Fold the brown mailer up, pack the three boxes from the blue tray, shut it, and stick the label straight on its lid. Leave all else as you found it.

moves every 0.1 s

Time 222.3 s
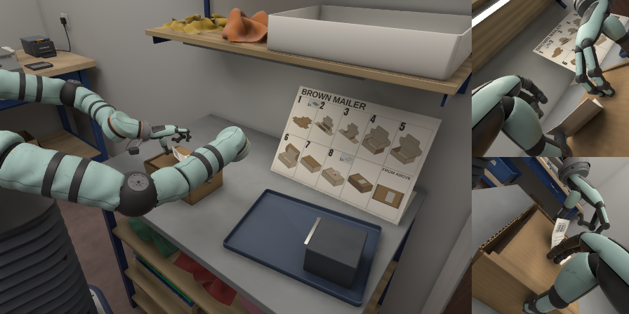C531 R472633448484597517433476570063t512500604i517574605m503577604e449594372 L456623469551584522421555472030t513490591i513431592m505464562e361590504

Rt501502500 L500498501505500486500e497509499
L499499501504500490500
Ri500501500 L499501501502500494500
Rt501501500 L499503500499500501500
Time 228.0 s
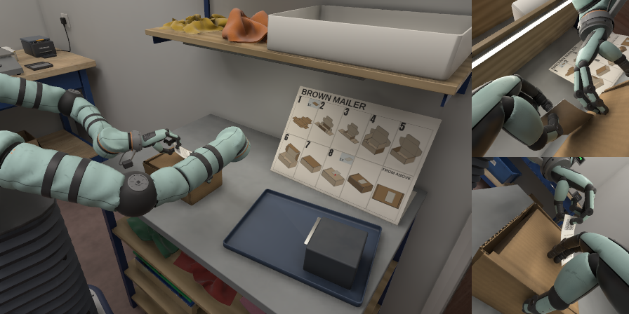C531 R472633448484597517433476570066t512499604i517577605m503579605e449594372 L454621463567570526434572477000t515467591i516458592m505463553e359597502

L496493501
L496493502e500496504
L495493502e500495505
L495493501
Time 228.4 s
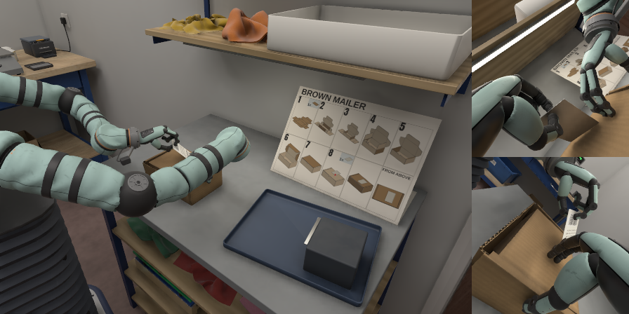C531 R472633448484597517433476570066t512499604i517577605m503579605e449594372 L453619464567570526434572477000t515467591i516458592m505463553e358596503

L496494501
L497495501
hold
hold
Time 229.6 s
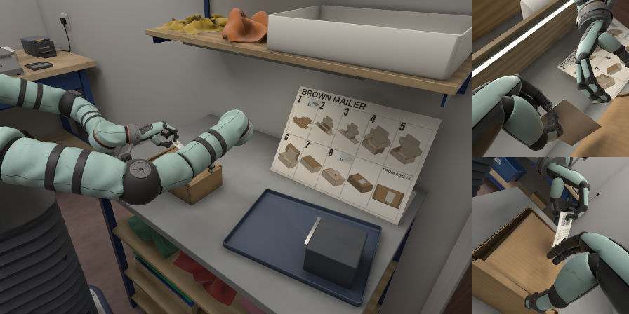C531 R475625448487598511432483571059t513504605i517575605m503576605e451587374 L453615464565570530436572471000t514467591i516458592m505463553e360599499

R502491505496499497500t500504500i500497500m500498500 L505499497499484498500e511511470
R500492508496500498500t501512499i500491500m500493500 L505499497499484499500
R499493510496500498500t500504500i500495500m500496500 L505499497498484499500
R498495510496499497500t500503500i500495500m500495500 L505500498498484498500e512501468
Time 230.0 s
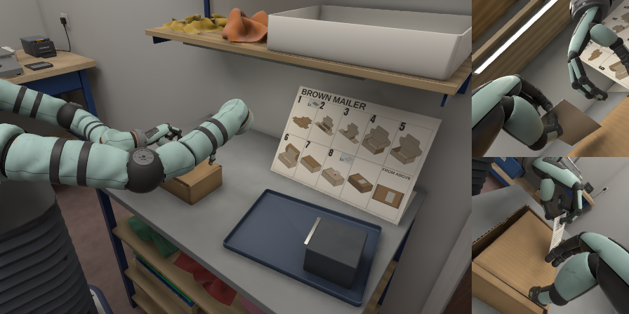C531 R476622451491599504430490571039t513516604i517566605m503569605e452583380 L456616463557570544448572453000t514466591i516458592m505463553e364604485

R497497510496499497500t499502500i500495500m500494500 L505500497499485498500e514494470
R496498511496499497500m500495500 L505499497499485498500e514490468
R496499510496499497500i500495500m500495500 L504499497498486499500e512488469
R497498506t500503500m500495500 L498504495498491501500e508492480
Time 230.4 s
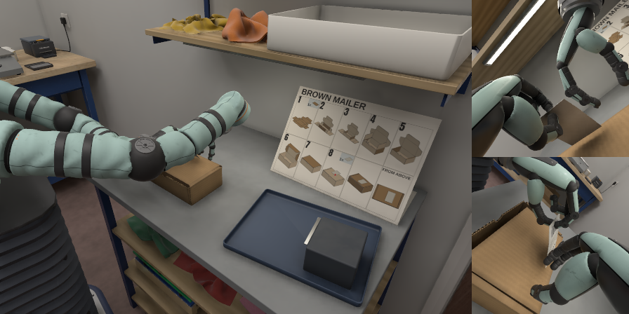C531 R476621456495600498429498570033t512517604i517561605m503564605e451581386 L459617463547570554462571441000t514466590i516458592m505463553e370600472

Rt500501500m500499500 L493509493497497502500e504497493
Rt501509498i500494498m500497499 L493509493495500504500e502499499
R498498501t500501500i500499500m500498500 L494507494493500505500e501498500
Rt500505499i500496499 L494508495493500506500e502496501
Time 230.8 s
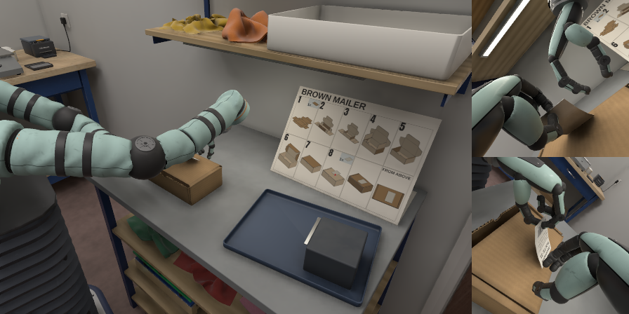C531 R476621456495600497429498570023t513522604i517556604m503560605e451581386 L456621459541576550460565435000t514466590i516458592m505463553e370600470

Rt501511498i500493499m500496500 L494509496493500506500e502495501
Rt500498500i500502500m500499500 L496510497493500506500e502495501
Rt500496501 L497509498493500505500e502496501
L498505499496500503500e502497501
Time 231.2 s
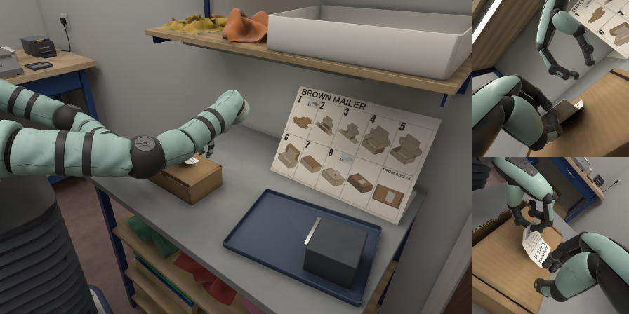C531 R476621456495600498429498570018t513526603i517554604m504558605e451581386 L455626458535583543455555430000t514467590i516458592m505463553e371598471

L498500500
hold
hold
Rt500499500
hold
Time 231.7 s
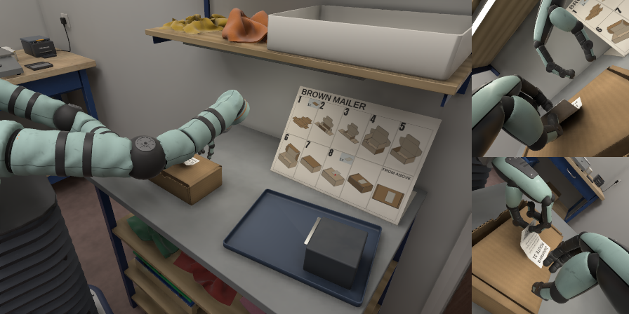C531 R476621456495600498429498570026t513520604i517559605m503558605e451581386 L455627458533585541454553429000t514467591i516458592m505463553e371598471

hold
hold
hold
R485502511499499501500 L498499501
R473507522499498502500 L499499502500499500500e502495500
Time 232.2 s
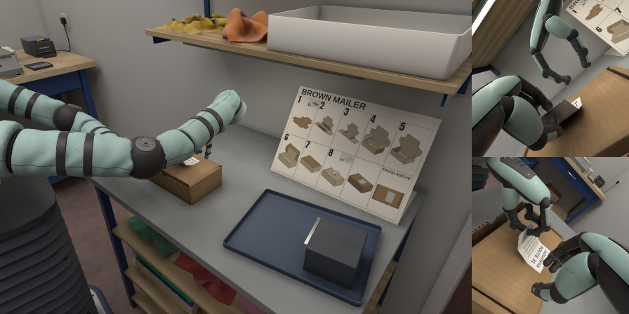C531 R472623459494600497428498569026t513520604i517559605m503558605e451582388 L455627458533585542454553429000t514467591i516458592m505463553e371598471

R470509523 L499499502e504492499
R472511519 L499499502500499500500e503493499
R481510510 L499499501e502496499
R490509503 L499499500
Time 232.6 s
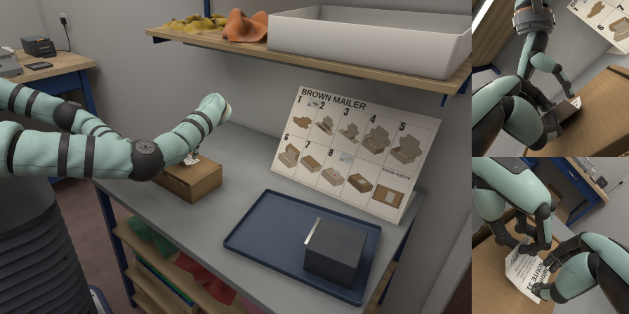C531 R462628466494600496427498569026t513520604i517559605m503558605e449586391 L455628458533585542455553428000t514467591i516458592m505463553e372596471

R496507501
R498506500
R499504500
R499503500
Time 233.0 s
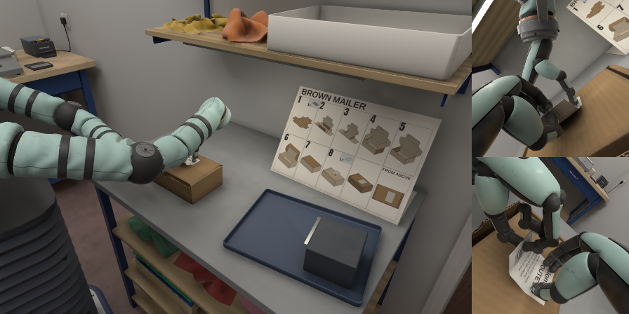C531 R462630466493600497428498569026t513520604i517559605m504558605e448587391 L455628458533585542455553428000t514467591i516458592m505463553e372596471

R498503500
R498504499m500501501
hold
Rt500503500
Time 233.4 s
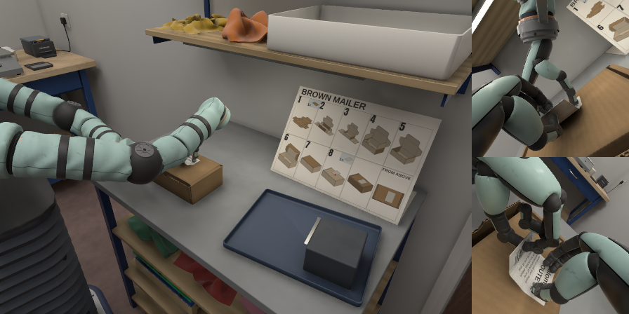C531 R462630466494600497428498569026t513519604i517559605m503558605e448588391 L455628458533585542455553428000t514467591i516458592m505463553e372596471

Rt500507499i500497500m500499500
Rt501511498i500495499m500498499
Rt501510498 Lt502488493i502512491
Rt501507499m500498500 Lt501496498i501504497
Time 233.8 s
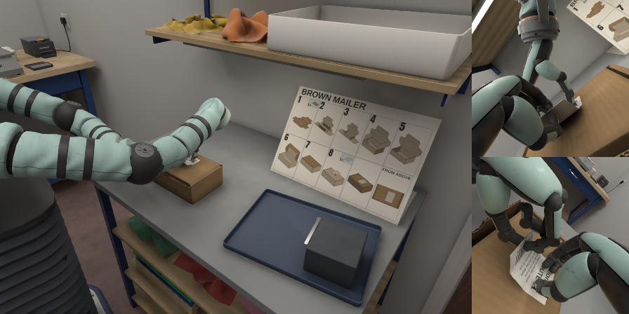C531 R462631466494600497428498569017t513526603i517554604m504557604e448588391 L455628458533585542455553428000t514467591i516458592m505463553e372596471

Rt500502500i500500501 Lt500501500i500499500
Rt500498501i500502501m500501502 Lt500502500
Rt500497501 Lt500503500i499498501
Rt500496501i500502500 Lt500503500i500497501
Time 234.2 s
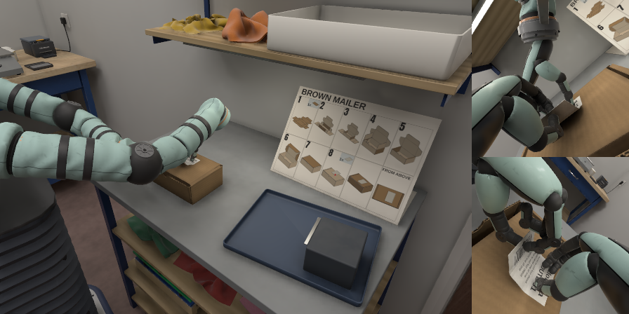C531 R462631466494600497428497569017t513527603i517556605m503556604e448588391 L455628458533585542455553428000t514469591i516457593m505463553e372596471

Rt499495501m500502501 Lt500506500i499493500m500500502
Ri500502500 Lt500508501i499492499m500501505
Rm500503501 Lt500508501m500500506
Rt499495501 Lt500506500m500500505
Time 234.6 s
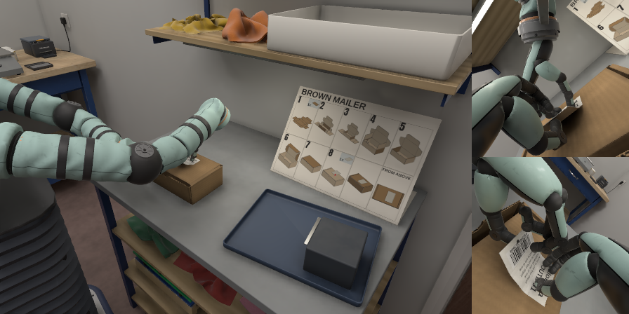C531 R462631467494600497428497569018t513526603i517558605m503556604e448588391 L455628458533585542455553428008t514477591i515449592m505463557e372596471

L499498500t501505499i500498500m500500505
Rt499494501 L497496498
L495493495i500499500m500500503e502497501
L493491492t500501498e502496501
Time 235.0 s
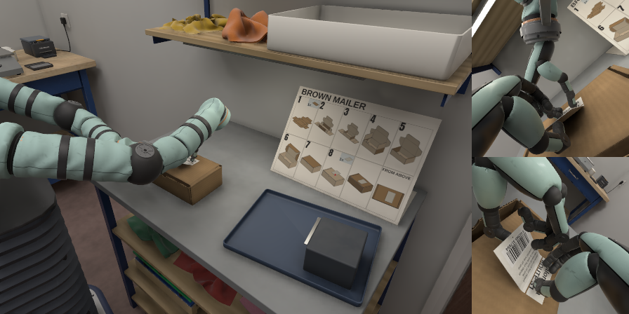C531 R462631466494600497428498569020t514525603i517558605m504557604e448588391 L454627458533585542455553428012t515480591i515447592m505463562e372596471

L491491490t499500498m500500501e501497500
Rt498496501 L490491489t499499498e501497500
Rt498498501 L488489489e502496501
R499503500t498496501i500501500 L486485495t500497500e501497507
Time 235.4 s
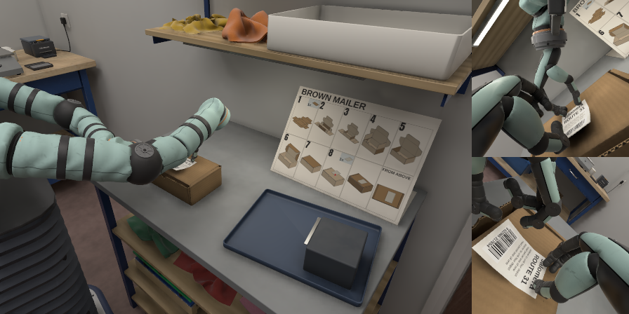C531 R462631466494600497428498569022t514523603i517558605m503558604e448588391 L450623453533585542455553428011t515479590i515447592m505463562e373595472

R499499500t498495501m500502501 L500499501t500497501i499498500e500499500
Rt498494501
Rt498494501m500502501
Rm500501501
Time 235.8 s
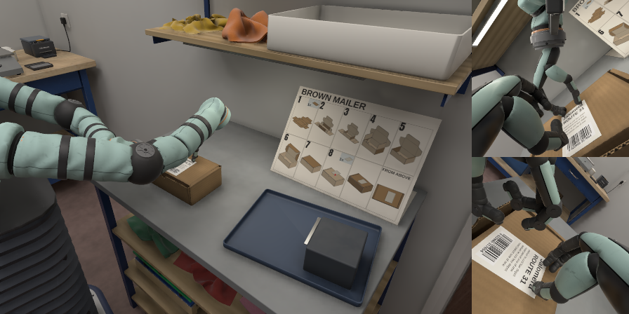C531 R462630466493600497428498569025t513521604i517559605m504559605e448588391 L451624453533585542455553428009t515476591i514445592m505463562e373595471

Rt498495501
R499500500 L498499501t500501500i500499499
Rt499496501 L491494506499503501500e498498517
L479486513499507502500e492500536
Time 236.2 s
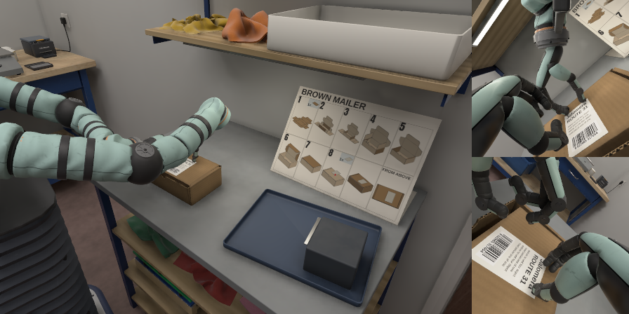C531 R462630466493600497428497569027t512519605i517559605m504559605e448588391 L449623454533585541453552429010t515477591i514445591m505463562e372595474

L472482518498509503500i500499500
L471482519498510503500t500501500i500499500
L472482518499509504500i500499500
L472482518499509504500i500499500e482498536
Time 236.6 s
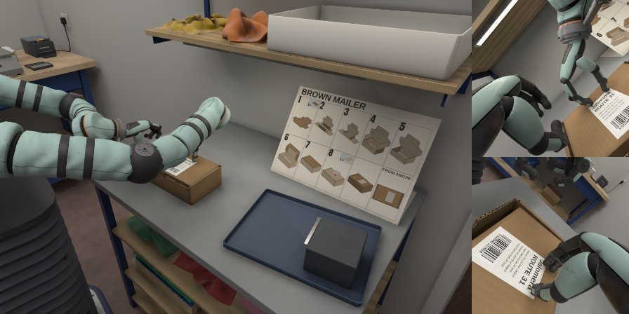C531 R462630467494600497428498569028t512519605i517559605m504559606e448588391 L436614463535588533440548436012t515478590i514444591m505463562e365597492

Rt499498500 L471485522498511504500t499503500i499497500e478491542
L468491527498512505500t500501500i500499500e472485549
Rm500499499 L467494531498513506500t499505500i499496500
L468496533497514506500t500501500i500499500
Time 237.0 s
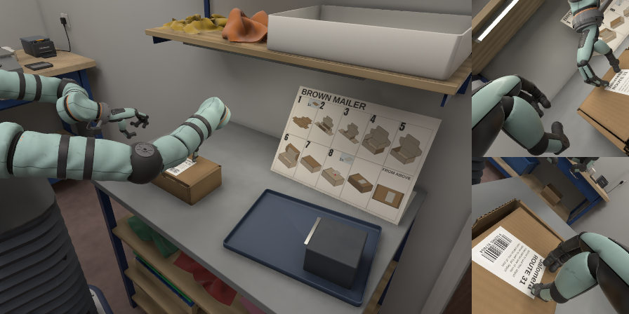C531 R462630467494600497428498569028t512519605i517559605m504559605e448588391 L422611474534591523425541448016t514481591i514441591m505463562e353591513

Rt500498500 L469497534497514506500t499506500i499495500
L471498533497514506500e447472541
Rt500499500 L479498523498510504500e460478527
L491498509t500501500
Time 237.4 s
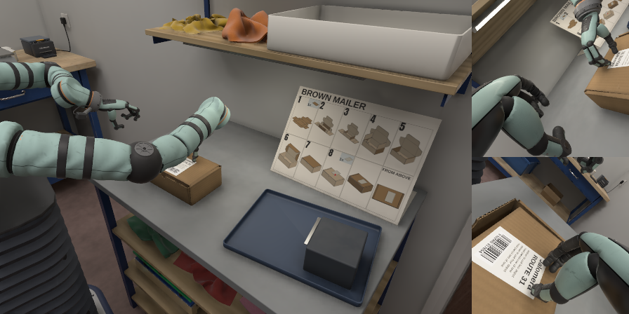C531 R462630467494600496428498569028t512518605i517559605m504558605e448587391 L412611486532594514415535460023t513485591i513437591m505463562e333581529

L499499501500501501500
Rt500501500
hold
R499496499
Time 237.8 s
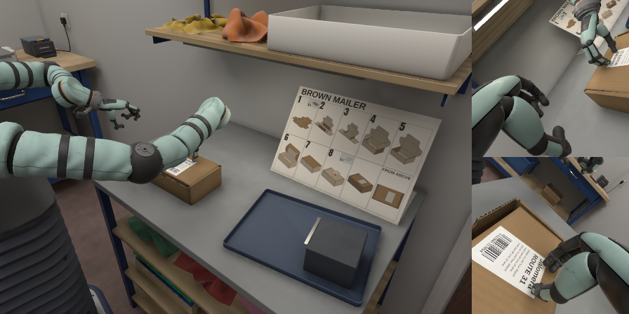C531 R462630467494600496428498569027t513519604i517559605m504558605e448587391 L412611486531594514415534461022t513485591i513437591m505463562e332581530

R498490499
R494490495502499499500t500501500
R488495488504496499500 L498498499
R489502488
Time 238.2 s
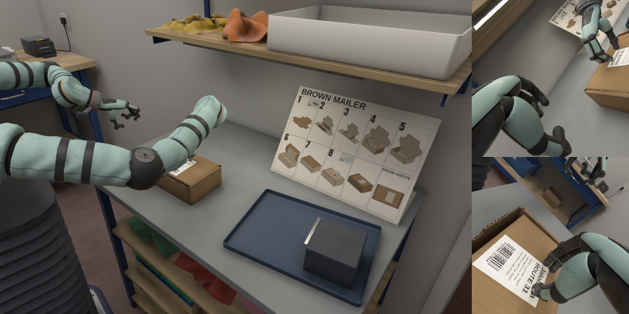C531 R459628464495600500425496566027t513519605i517559605m504558605e449588386 L412611486531594514415534461022t513485591i513437591m505463562e332581530

R495508494501499500500
R498508499499499498500
R499503501496500496500
R498496501496500496500
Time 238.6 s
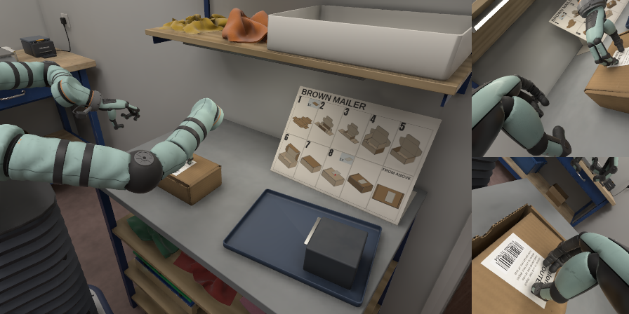C531 R458631463499600497425501566026t513520605i517559605m504558604e449589385 L412611486531594514415534461022t513485591i513437591m505463562e332581530

R498490499m500501501
R493490491502500502500
R485495480504500504500
R486503481503500504500 L499498498
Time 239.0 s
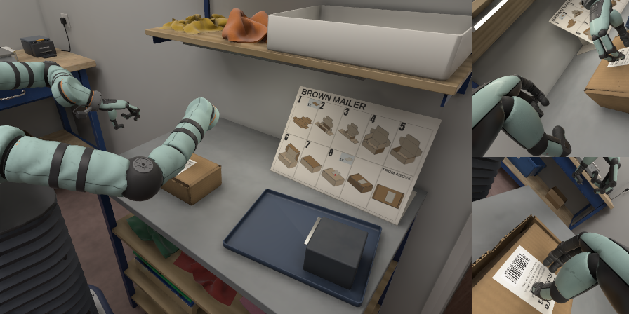C531 R455628458497600499425498566027t513520605i517559605m504559605e450590379 L412611486531594514415534461022t513485591i513437591m505463562e332581530

R493508491
R498508498499500499500
R499503501497500496500
R498497501496500496500
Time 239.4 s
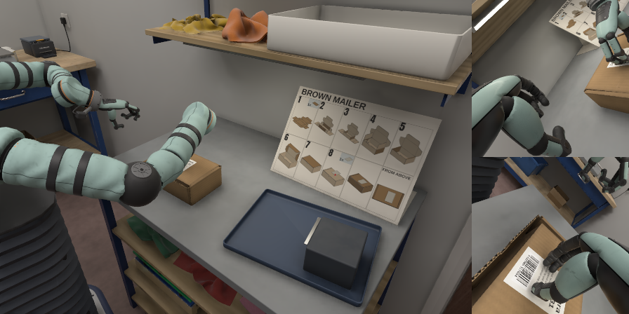C531 R454631457499600497425501566026t513520605i517559605m504559605e450591377 L412611486531594514415534461022t513485591i513437591m505463562e332581530

R499491499
R493490491501500502500
R485495480504500504500
R486502482504500504500
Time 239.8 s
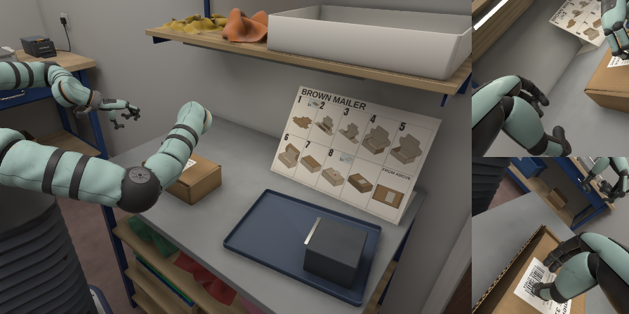C531 R450629452496600500425498566027t513520604i517559605m504559605e450591371 L412611486531594514415534461022t513485591i513437591m505463562e332581530

R493508491
R498507499499500499500
R498503501496500496500
R498496501496500496500
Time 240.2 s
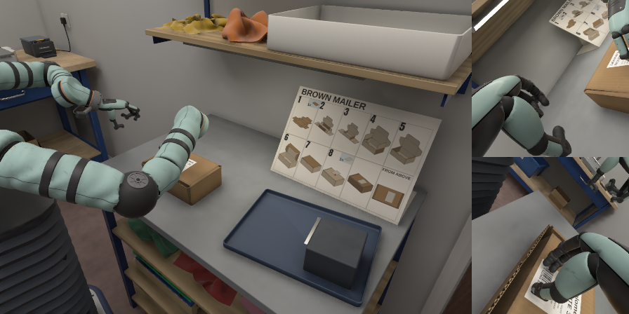C531 R449631452499600497425501566027t513520605i517559605m504559605e450592370 L412611486531594514415534461022t513485591i513437591m505463562e332581530

R499490500
R504489496499500499500
R511495490499499499500
R510503491
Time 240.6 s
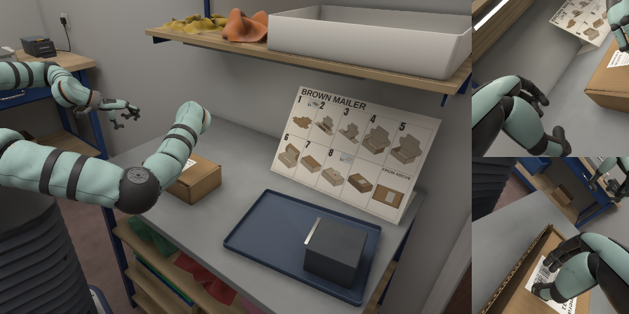C531 R452629449500600495425503566027t513520605i517559605m504559605e451589369 L412611486531594514415534461022t513485591i513437591m505463562e332581530

R504508496
R500507499
R499503500
R499496500
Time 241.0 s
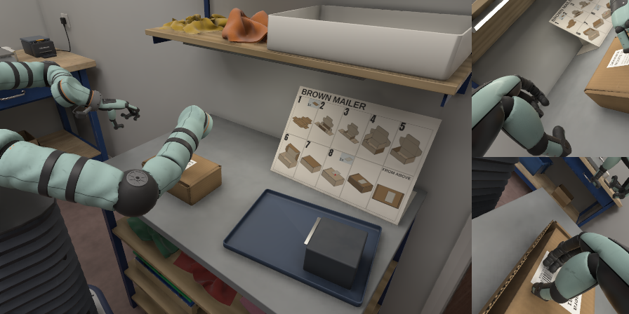C531 R453631449500600496425503566026t513520605i517559605m504558605e450591369 L412611486531594514415534461022t513485591i513437591m505463562e332581530

R500489500
R506489507
R513495518
R512502517
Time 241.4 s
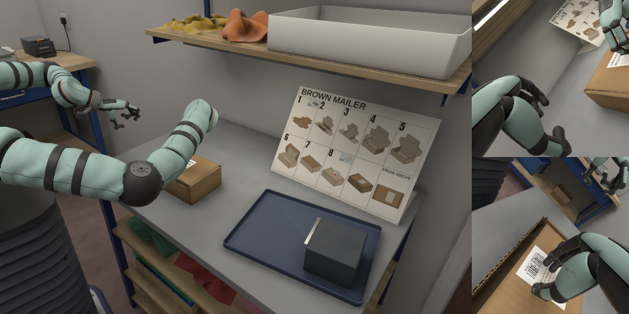C531 R456628453500600495424503565027t513520605i517559605m504559605e451589374 L412611486531594514415534461022t513485591i513437591m505463562e332581530

R505507508500501499500
R500507501
hold
R499496498
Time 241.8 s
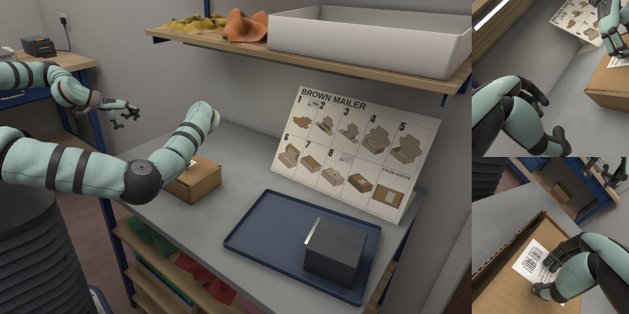C531 R457631455501600495425504566027t513520605i517559605m503559605e450590376 L412611486531594514415534461022t513485591i513437591m505463562e332581530

R500489499
R506489508
R513495518
R511502517
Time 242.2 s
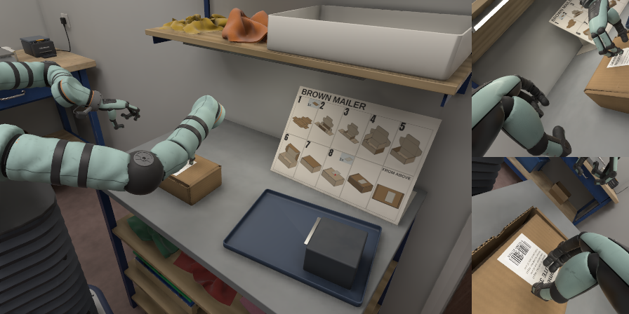C531 R461628458500600495425503566027t513520605i517559605m504559605e450587381 L412611486531594514415534461022t513485591i513437591m505463562e332581530

R504508508
R500507501
hold
R500495498
